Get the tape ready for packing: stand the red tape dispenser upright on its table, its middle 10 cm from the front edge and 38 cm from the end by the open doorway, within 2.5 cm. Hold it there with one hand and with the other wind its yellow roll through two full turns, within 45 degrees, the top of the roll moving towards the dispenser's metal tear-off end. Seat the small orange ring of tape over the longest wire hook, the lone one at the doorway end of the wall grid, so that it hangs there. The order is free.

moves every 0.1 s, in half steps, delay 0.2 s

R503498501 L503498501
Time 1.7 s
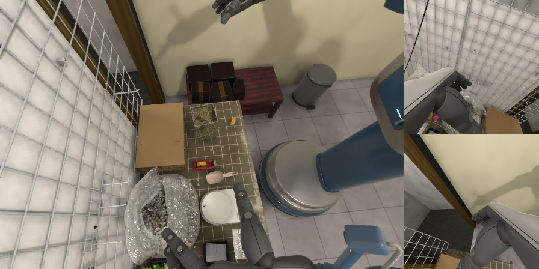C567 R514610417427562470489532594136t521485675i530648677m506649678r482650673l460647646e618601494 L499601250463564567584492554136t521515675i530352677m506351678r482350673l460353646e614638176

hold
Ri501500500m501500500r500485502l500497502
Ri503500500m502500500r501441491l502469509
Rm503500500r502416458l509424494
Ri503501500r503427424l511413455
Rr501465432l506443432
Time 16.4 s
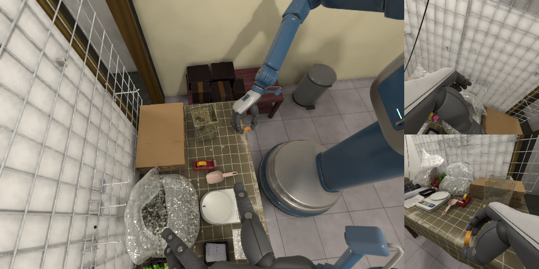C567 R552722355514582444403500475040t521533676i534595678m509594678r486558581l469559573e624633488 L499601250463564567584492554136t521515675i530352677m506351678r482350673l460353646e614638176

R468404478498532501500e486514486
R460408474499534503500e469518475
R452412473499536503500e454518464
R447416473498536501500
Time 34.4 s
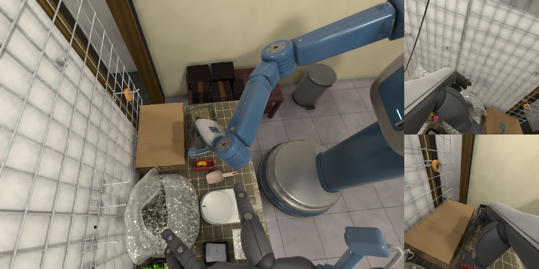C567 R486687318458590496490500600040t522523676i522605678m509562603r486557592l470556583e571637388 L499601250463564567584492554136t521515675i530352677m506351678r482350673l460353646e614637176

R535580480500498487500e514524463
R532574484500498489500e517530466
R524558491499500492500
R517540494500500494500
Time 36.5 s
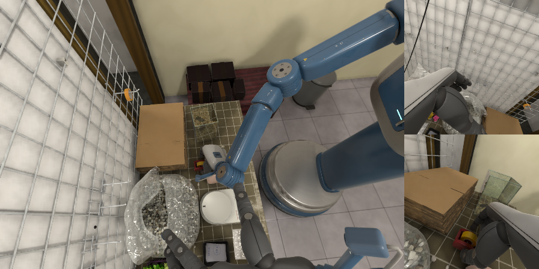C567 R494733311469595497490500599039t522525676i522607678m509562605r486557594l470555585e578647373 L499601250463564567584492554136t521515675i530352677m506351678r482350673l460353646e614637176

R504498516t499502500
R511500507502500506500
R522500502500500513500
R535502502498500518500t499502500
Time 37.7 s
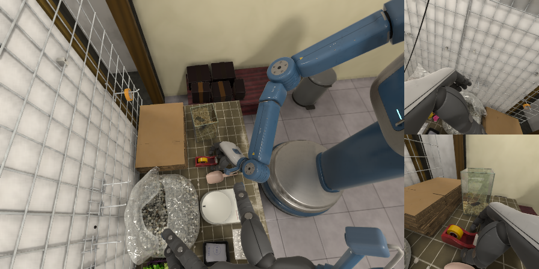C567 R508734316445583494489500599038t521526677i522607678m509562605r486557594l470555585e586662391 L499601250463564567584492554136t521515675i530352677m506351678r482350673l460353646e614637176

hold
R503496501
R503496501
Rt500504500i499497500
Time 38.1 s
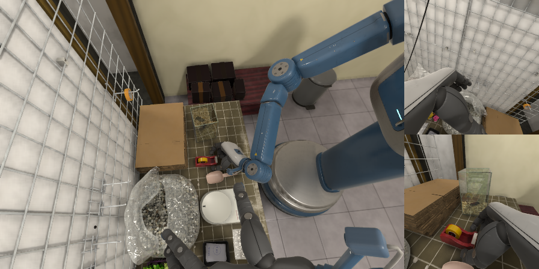C567 R509734316443582494489500599038t521525677i522607678m509562605r486557594l470555585e587663391 L499601250463564567584492554136t521515675i530352677m506351678r482350673l460353646e613637177

R501500502t500508500i499494500e507508491
Rt500511500i499491500e509512490
Rt500499500i500489500
R501498502t500502500i500498500r500500499l501500499
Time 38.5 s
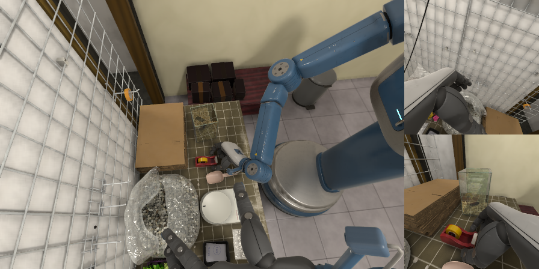C567 R509734316443582494489500599033t521529677i521604678m509562605r486557594l470555585e588665391 L499601250463564567584492554136t521515675i530352677m506351678r482350673l460353646e613637177

Rt501516497i502485497m500500497r500500497l501500497
Rt503534491i504472491m500500495r500500496l501500496
Rt504541486i506462486r500500496
Rt504539487m500500495r500500496l501501496 Li500499500
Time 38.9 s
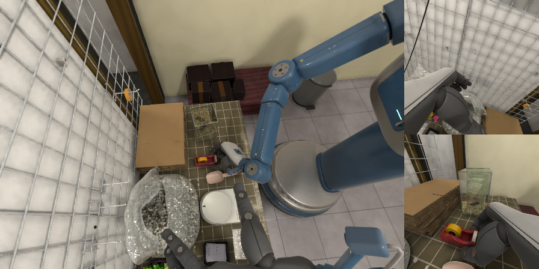C567 R508734316443582494489500599025t521533677i522597678m509562604r486557593l470555584e588665391 L499601250463564567584492554136t521515675i530352677m506351678r482350673l460353646e613637177

Rt504539487i506462486m500500496r500500496 Lt525488503i501490496m500495500r500499500
Rm500500496r500500496l501501497 Lt568446495i503472486m500476496r499489497l499497499
Ri504461486m500500496r500501496l500501497 Lt584403470i506454470m500456486r497470487l494491494
Rt505538487m500500496r500501496l500501497 Lt554375442i507455466m501445473r495462481l488482486
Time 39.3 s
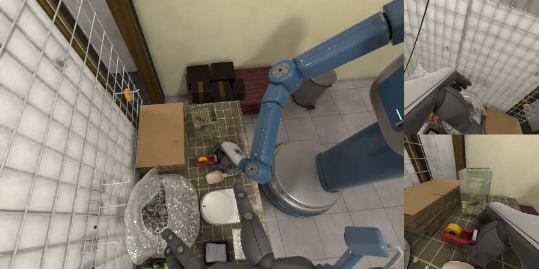C567 R508734316443582494489500599022t521537676i523597678m509562598r486557588l470556579e588665391 L499601250463564567584492554136t526514676i530351677m506350678r482350673l460353646e613637177

Rm500500496r500501496l500501497 Lt495385434m501462478r494460473l486479482
Rm500500496r499501496l500501497 Lt470427456i503487487m501481486r496479484l489480480
Lt478472483i501495494m500491491r498487487l494491491
Rt505539487m500501497r499502498l500501498 Lt491497501i502498497m500506505r499496496l498496495
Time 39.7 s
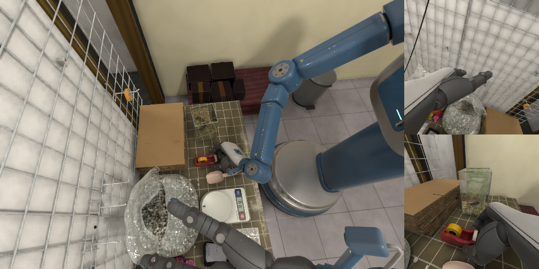C567 R508734316443582494489500599022t521536676i521597678m509562593r486558583l470558575e588665391 L499601250463564567584492554066t609385625i537304646m506293655r477310653l450340637e613637177

Lt495511514i502513512m500572530r502534522l500510508
Lt484519522i503531522m501641502r507612521l508563522
Rm500501500r500502499 Lt470525522i503529520m501639442r510646466l520608490
Lt464519514i502521512m500583418r508606416l522600441
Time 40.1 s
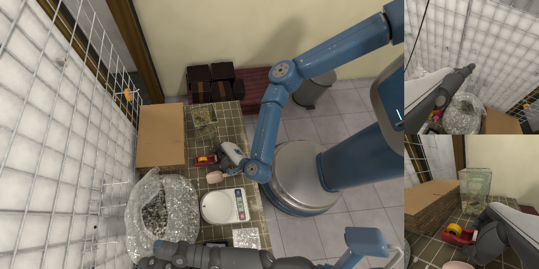C567 R508734316443582494489500599022t521536676i521596678m509563589r486559580l469559573e588665391 L499601250463564567584492554034t585360612i539306648m506304663r475304648l445334631e613637177

Lt468507503i501512506l523549428
Lt481505500i500509504m501502483r501501465l508505458
Lt483505497m500500491l500501489
Rt505538487i506463487l500501500 L503498503t492508494i499504501m500499493r500500498l500500497
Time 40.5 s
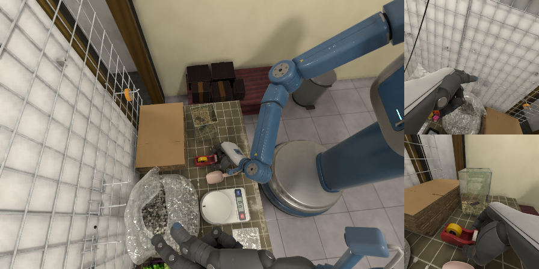C567 R508734316443582494489500599023t521536676i521596678m509564589r486561580l469559572e588665391 L499601250463564567584491554000t565382637i541337669m507444601r486447590l470448592e613637177

R503492501t505536488i506465488 L507506506498502501500t499512499
R503484503e507508497 L512518510494504502500t498506500l500500497
R506476504500494500500t504534489i506467489e515516507 L519534516491506504500t499504500l500499498
R510468505500488500500i505466488e518520521 L527552522489508504500
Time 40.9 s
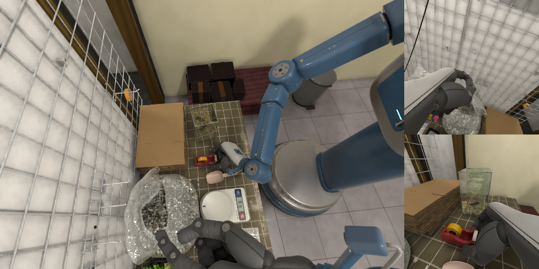C567 R508734316443582494489500599023t521536676i521597678m509564589r486561580l469560572e588665391 L499602250463564567584492554000t547386634i541344672m507443591r486447584l469447579e614638176

R514462508499482503500e514516537 L537568529485510506500
R518460513499476503500t504535489e505506554 L540580534481512507500
R523464517499470503500e501494570 L542586538479514508500
R529472519499466503500e500488579 L542590538479514508500
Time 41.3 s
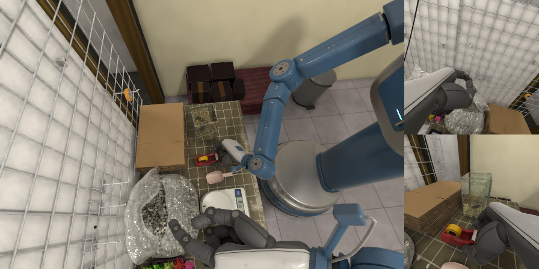C567 R510728317444582489481500598023t521536676i522597678m509564589r486561580l469560572e592669397 L504614254465569563587499549000t547389634i540344672m507443591r486447583l469447577e621642174

R534486522500464500500e504486584 L542590538481514505500
R536494523500464500500e506484585 L543590535481514505500
R537496525498464501500e511482586 L543588535479514506500
R540500526498462501500e514480589 L544588537479514506500
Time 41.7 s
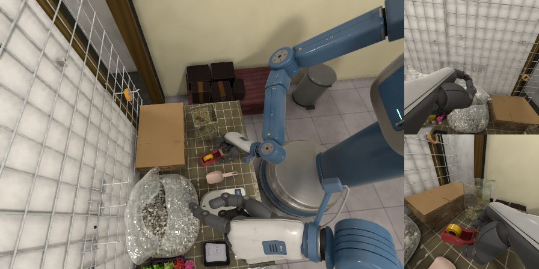C567 R516722320449582476457500590023t521536676i522597678m509564589r486561580l469560572e592667414 L513634261467576556591511539000t547390634i540344672m507443591r486447583l469447577e633647172

R540502526498462501500e515476586 L542590538479514508500
R540502526498464501500e516474584 L542590538481514507500
R538502526498464501500e518470581 L543590535481514505500
R537502525499462498500e519466578 L543590535479514506500
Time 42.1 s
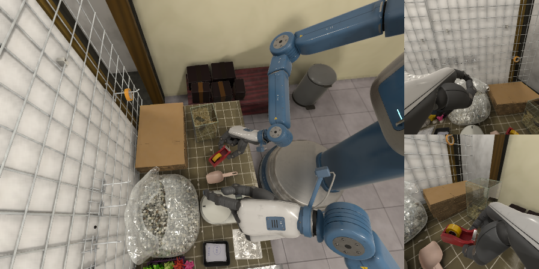C567 R525723324457582463434499575023t521536676i522597678m509564589r486561580l469560572e595662433 L522654269468583546594522526000t547390634i540344672m507443591r486447583l469447577e643652172

R532504522499462498500e518464572 L544590537479514506500
R528508517497464499500e515464563 L544590537481514507500
R521512511498464501500e511466553 L543590535481514507500
R515514505498462501500e508466544 L543592535479514506500
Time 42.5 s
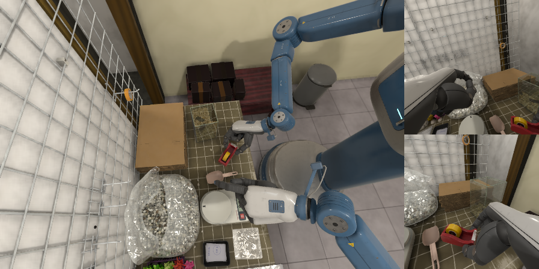C567 R534724329471582452414500551023t521536676i522597678m509564589r486561580l469560572e600654453 L532677277468588535595530510000t547390634i540344672m507443591r486447583l469447577e654660175

R510516503497464499500e503468535 L544590537479514506500
R504518500497468499500e499472526 L544590537481514507500
R502518499498474501500 L544590537481514507500
R501516497498480501500 L544590537481514507500
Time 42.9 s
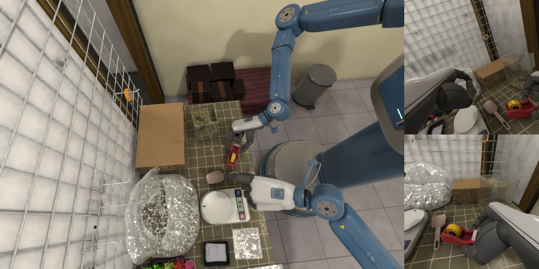C567 R538728329483582446405500530023t521536676i522597678m509564589r486561580l469560572e601649459 L540695283467591526594535497000t547390634i540344672m507443591r486447583l469447577e659665179

R501516497499488498500 L540584534481512507500
R502514499500494500500 L537574529482510504500e521526526
R501510497 L528556524488508502500e511516517
R501508497 L521540516493506503500e509512512
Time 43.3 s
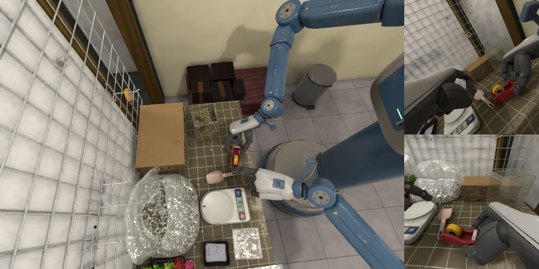C567 R538733328492582444401500514023t521536676i522597678m509564589r486561580l469560572e600646461 L550717291463592514590539480000t547390635i540344672m507443591r486447583l469447577e669674187

L512520508496504501500e505508507
L505506502498502501500
hold
hold
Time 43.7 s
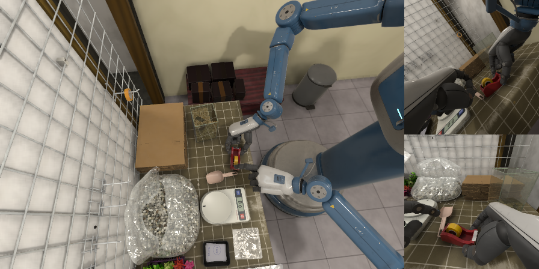C567 R539734327492582443401500513023t521536676i522597678m509564589r486561580l469560572e601647460 L553725293462592511588539475000t547390635i540344672m507443591r486447583l469447577e671676189

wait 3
L503496501
hold
L503496501
hold
